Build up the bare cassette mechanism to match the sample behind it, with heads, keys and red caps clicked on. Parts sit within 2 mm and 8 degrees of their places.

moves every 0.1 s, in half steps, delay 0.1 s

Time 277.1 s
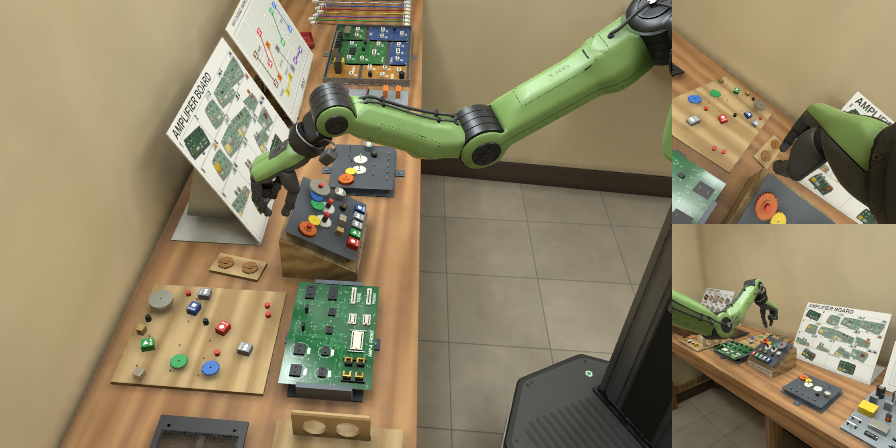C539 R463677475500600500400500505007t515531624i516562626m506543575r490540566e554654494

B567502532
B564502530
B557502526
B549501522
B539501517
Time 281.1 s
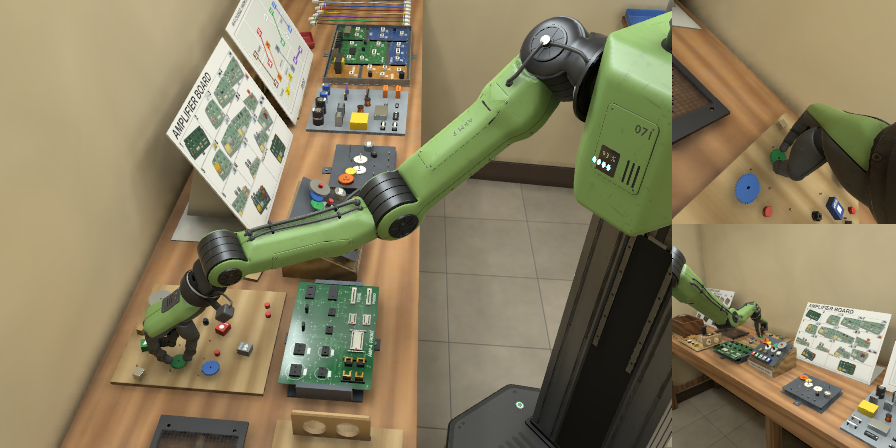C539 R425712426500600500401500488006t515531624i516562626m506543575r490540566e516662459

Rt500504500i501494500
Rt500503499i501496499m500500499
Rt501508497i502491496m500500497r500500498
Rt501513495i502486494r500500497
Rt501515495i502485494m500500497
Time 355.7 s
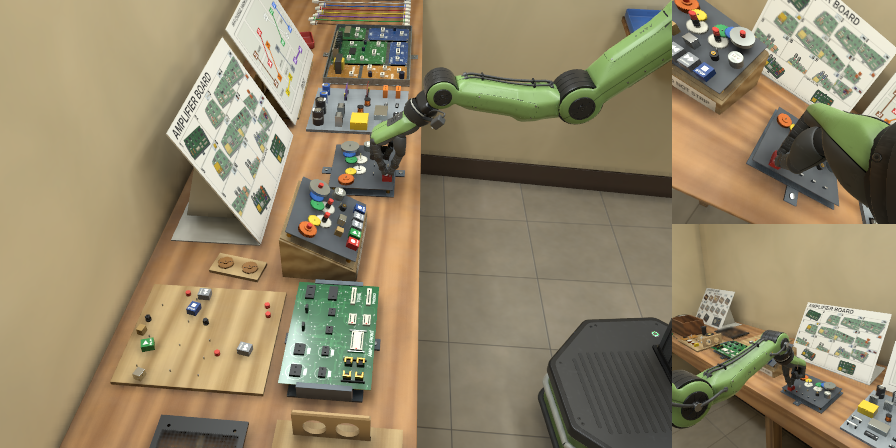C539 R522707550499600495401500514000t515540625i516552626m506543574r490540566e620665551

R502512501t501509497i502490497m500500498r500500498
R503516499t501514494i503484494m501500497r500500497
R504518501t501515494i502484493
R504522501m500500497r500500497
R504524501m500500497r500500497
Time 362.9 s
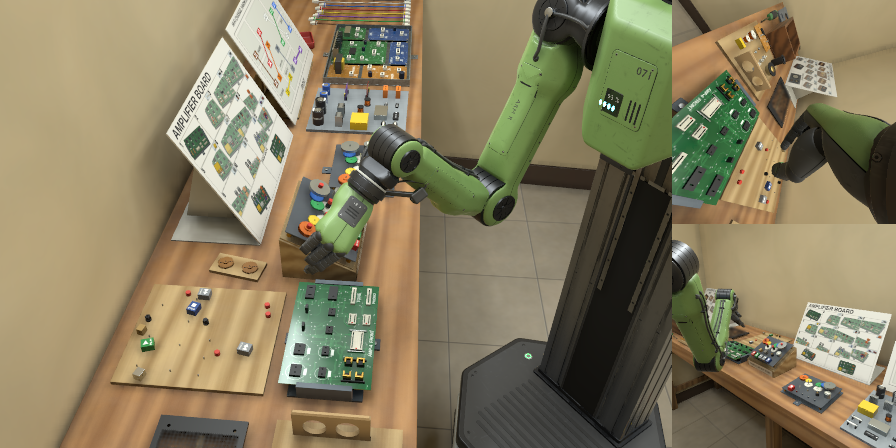C539 R484678446442580519469500405014t515526625i515567626m507544574r490540566e563682491

R443498469500502500500
R429504463
R420516456500502500500
R417532455
R428554459
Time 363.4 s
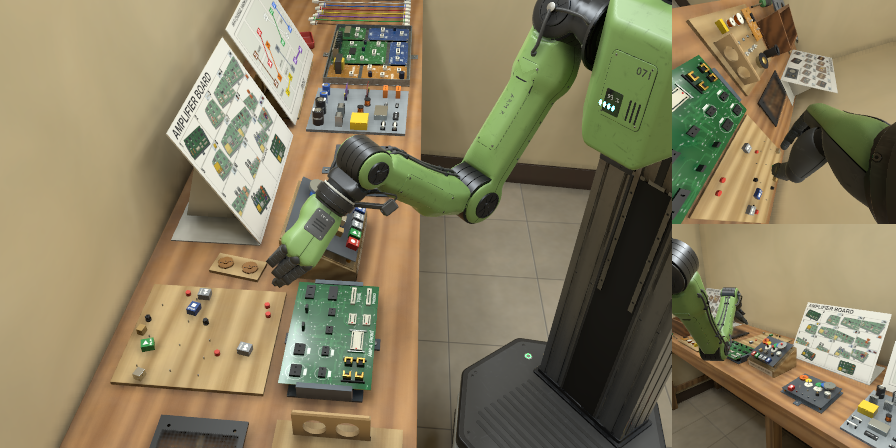C539 R467680437443580520468500405014t515526625i515567626m507544574r490540566e551674485

R440568466
R460572477498500501500
R473564484
R486550489
R492534493
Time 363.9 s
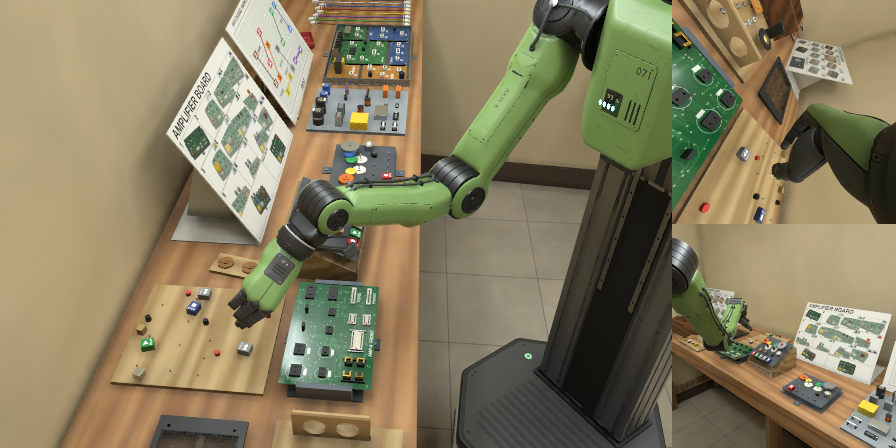C539 R455694431443580520467500406014t515526625i515567626m507544574r490540566e547671483

R498518496
R499508498500500500500
hold
hold
R499510503
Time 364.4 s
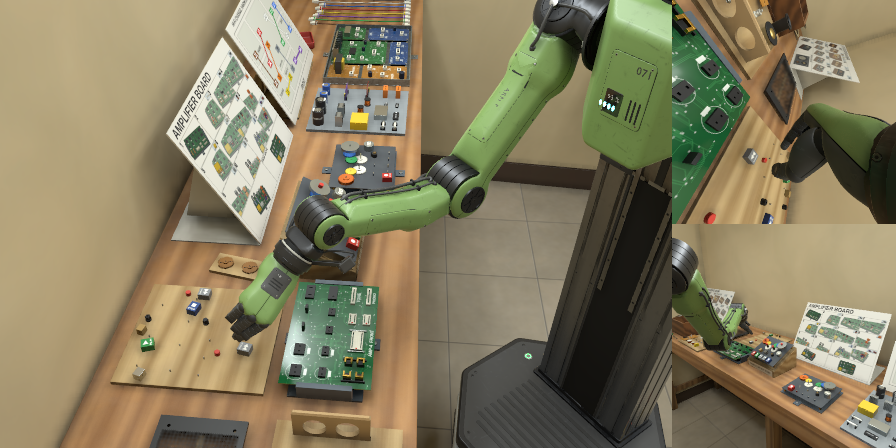C539 R454699430443580520467500406014t515526625i515567626m507544574r490540566e547671483

R497524504
R498538505
R497544504
R499540503
R500530500
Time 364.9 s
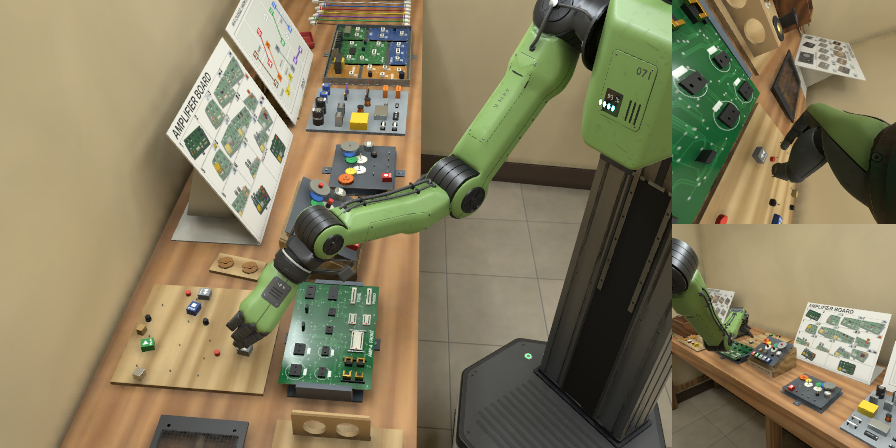C539 R453706431443579521466500406014t515526625i515567626m507544574r490540566e548671484

R500516500
R500506500500500500500
hold
hold
R502510499500498504500
R504520498501496506500
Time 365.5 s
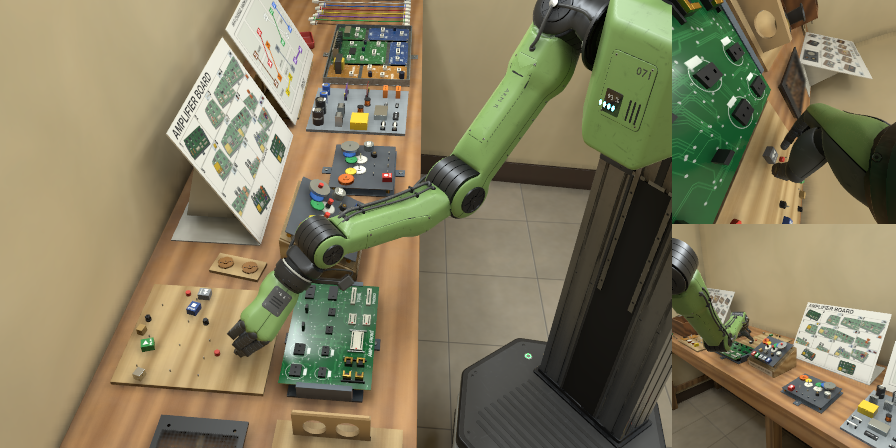C539 R453710431443579521466500406014t515526625i515567626m507544574r490540566e548672484

R504522498502496504500
R499510498501498502500t500506500i500495500
R499506498
Rt500502500i500498500
Rt500504499i500496499m500500499r500500498
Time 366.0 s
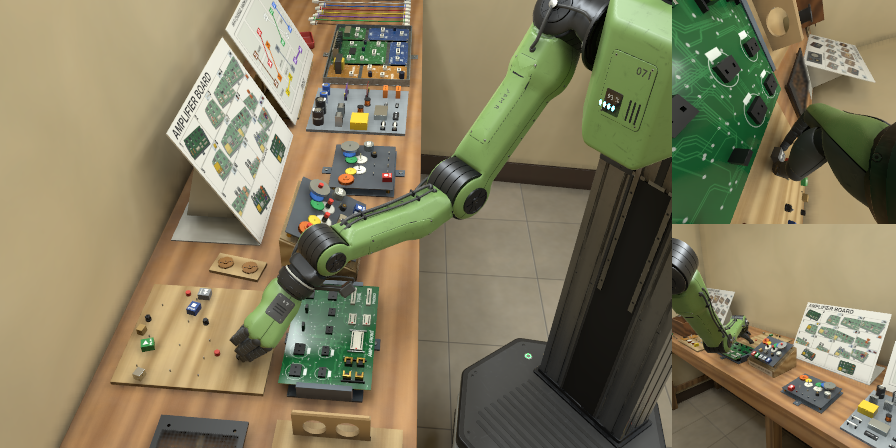C539 R453714431440578520468500405008t515530625i515564626m507544574r490540566e549672484

R500498500499502498500t500504499m500500498
R497496499492512484500m500500497r500500497
R493496499487526468500r500501498
R491496500480542458500m500500498
R490496502474552455500
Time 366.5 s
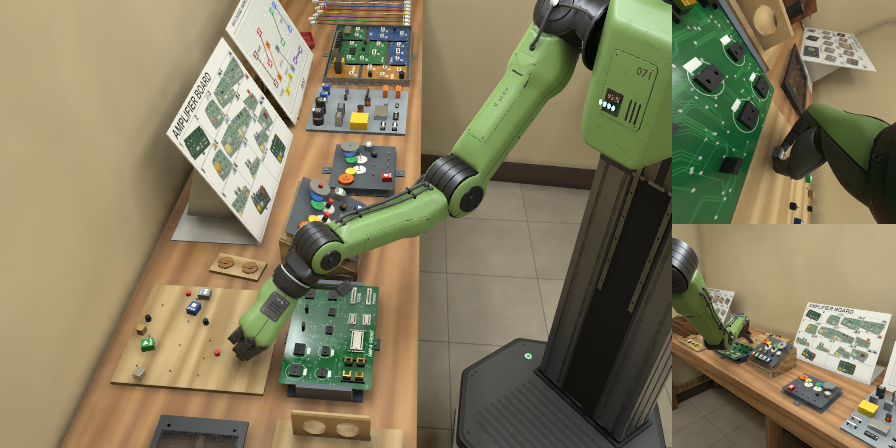C539 R453713431454586521457500410006t515532624i515562625m507544571r490541563e543667482

R491496504471558456500
R493498503467562463500
R495500503465564468500
R494500505463564473500
R494500507461564479500
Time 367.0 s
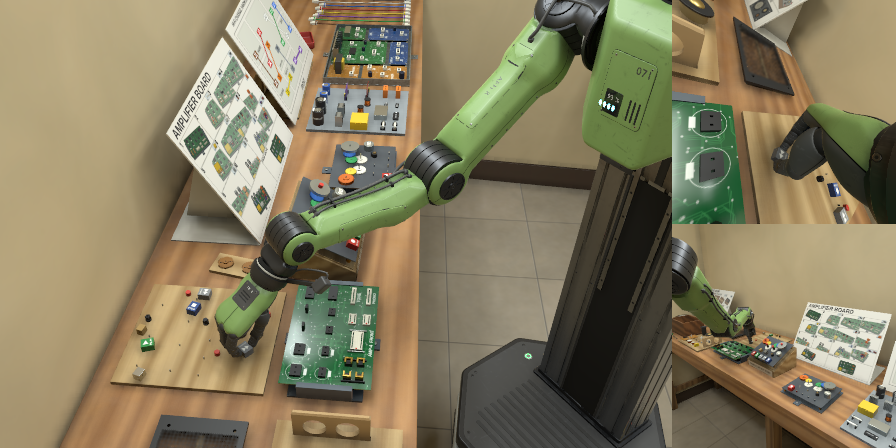C539 R453714431492599510420500440006t515532624i515562625m507544571r490541563e537661481

R498502510458564482500
R501502511454564486500
R502502510452562492500
R503504507454552495500
R503504505460540499500t501502500
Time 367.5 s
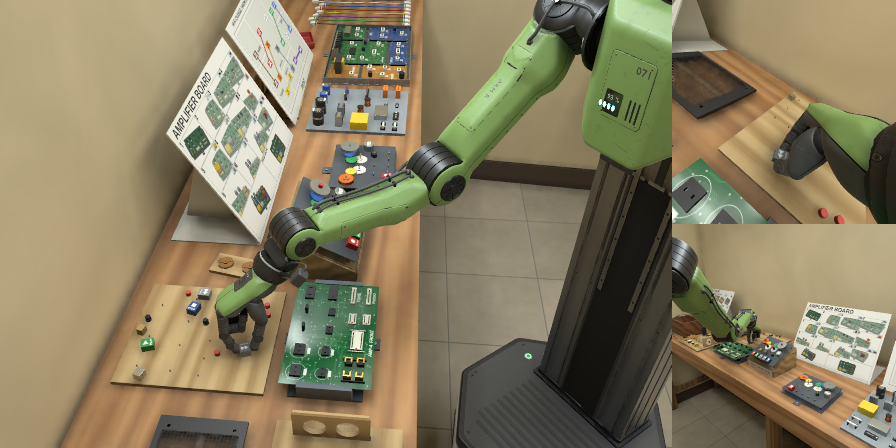C539 R453714432501595468400500497006t515532624i515562625m507544571r490541563e541668487

R502502504474524501500t500501500i500499500
Rt500499500i500501500
R498500501t500498500i500502500
Rt500496500i500504500
Rt500496500i500504500
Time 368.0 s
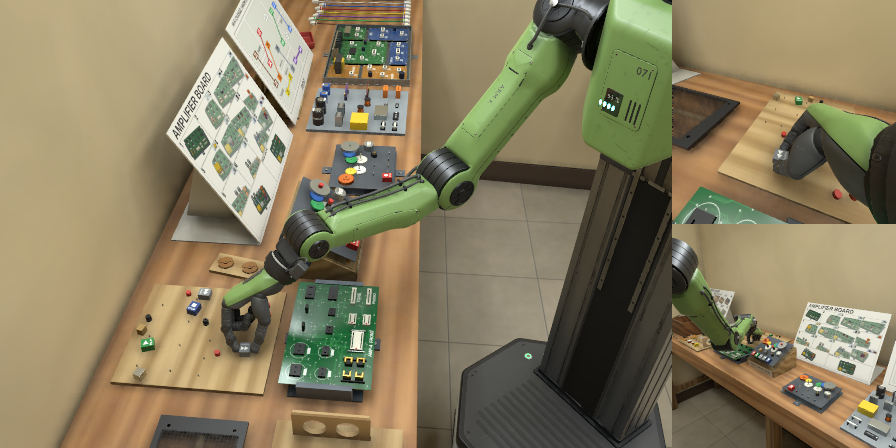C539 R452714432495589454401500511008t515530625i515563625m507544571r490541563e544671489

hold
hold
hold
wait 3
R500498500
R502488499504496500500
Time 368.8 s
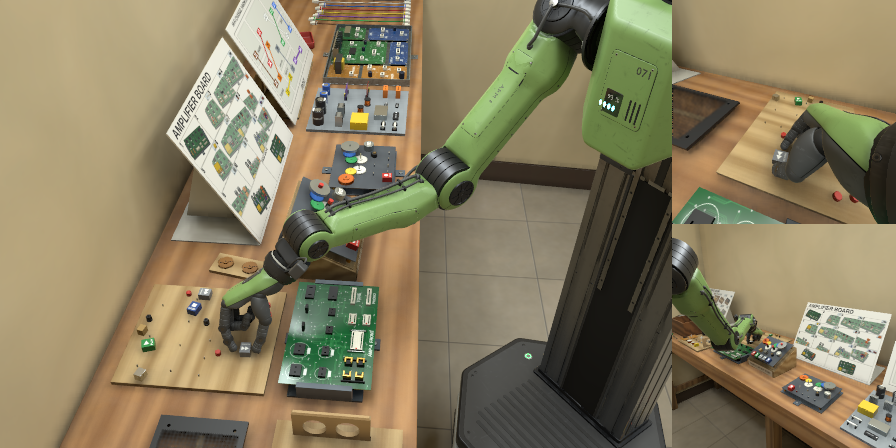C539 R452714432495589454401500511013t515527625i515567625m507544570r490541563e544671489

R501480497511490499500t500498500i500502500m500500501r500500501
R497480495527474501500m500500502r500499502
R497488493543454502500
R499492489556436507500m500500502r500500502
R502494490560422514500m500500502
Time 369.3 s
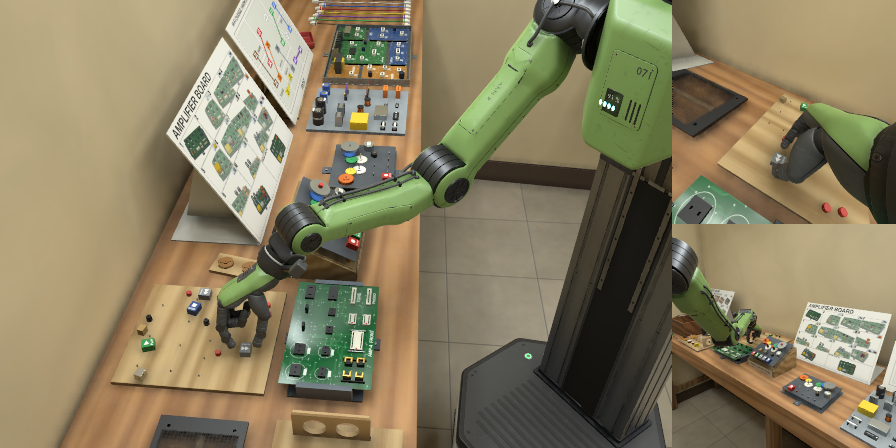C539 R452711432501595470400499493016t515526625i515569625m507544572r490540565e540667486

R505494491558414524500r500500501
R507496492555412532500
R510500493550414540500
R511504495545418547500
R513506498537430551500
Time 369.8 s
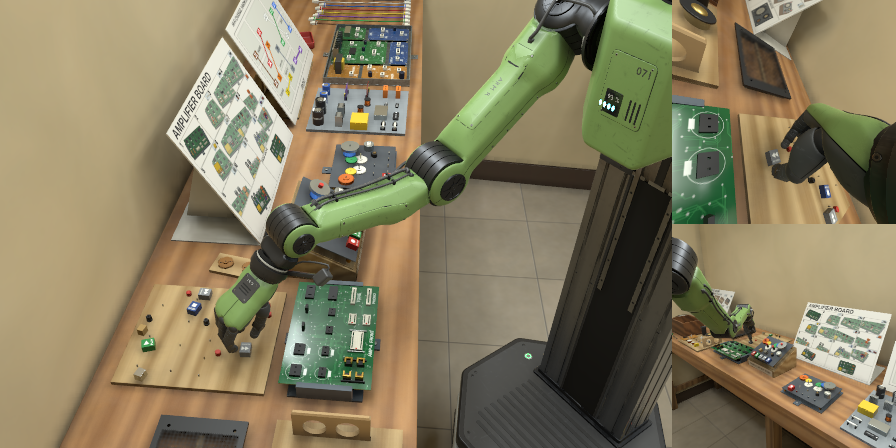C539 R453710431477596518436499423016t515525625i515569625m507544574r490540566e541665481

R513504498528446549500
R507502501515468533500
hold
hold
R500502500
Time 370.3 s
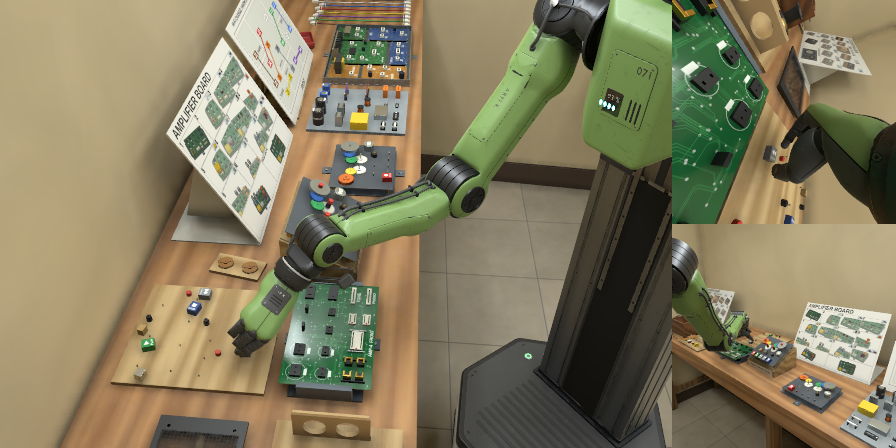C539 R453710431445581521465500406016t515525625i515569625m507544574r490540566e547671484

hold
hold
R501510497499500498500
R502520495
R502520495499500498500
R501512497t500505500i499496500
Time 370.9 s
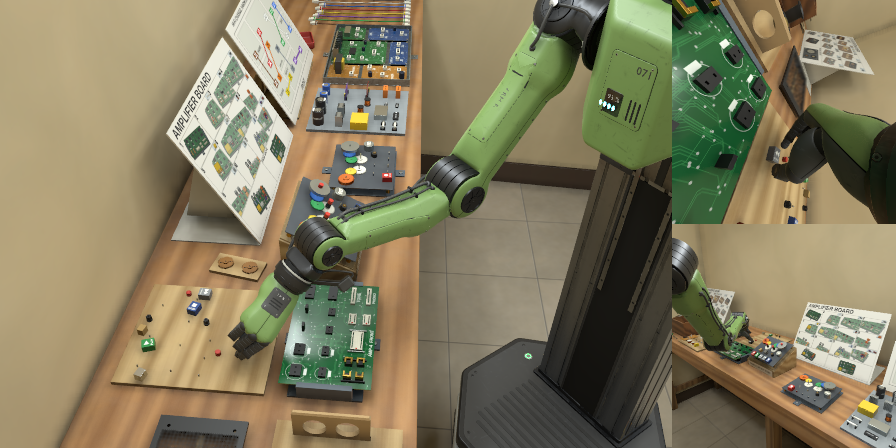C539 R454712431446581521464500407016t515525625i515569625m507544574r490540566e547671484

R499504498i500495500
Ri500495500
Rt501504499i501497499
R500500500498502496500i500497499m500500498r500500498
R498500501493514486500t500504499i500496499
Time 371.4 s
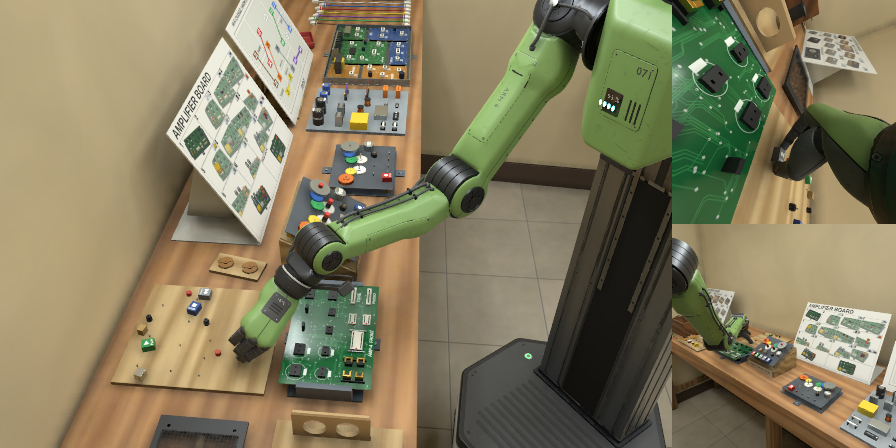C539 R454713430446582521464500407010t515529625i515565626m507544574r490540566e547671483

R496498500487526473500m500500497r500500497
R491496500480540463500
R491496500474550459500
R490498502471556463500
R494500505469558468500
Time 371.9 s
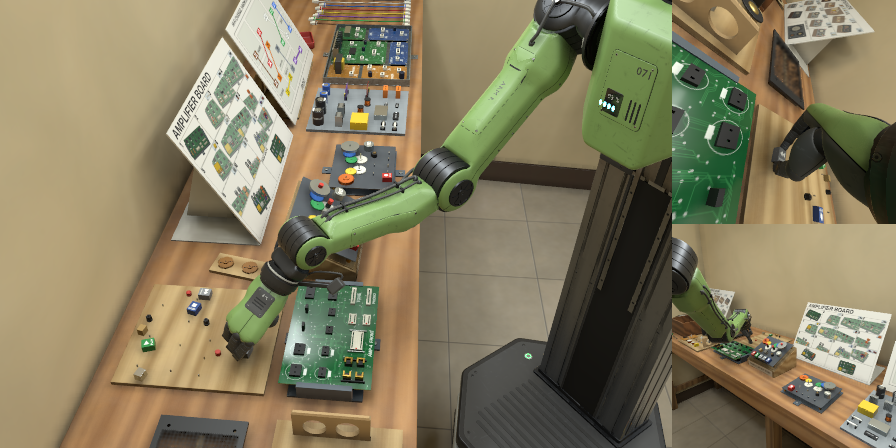C539 R453713430477596518437499422009t515530624i515565625m507544571r490540563e539663480

R494500507468560471500
R496502506467560476500
R496502506469554481500
R498502505472544487500t501503500i501498500
R497500504483526492500t500501500i500499500
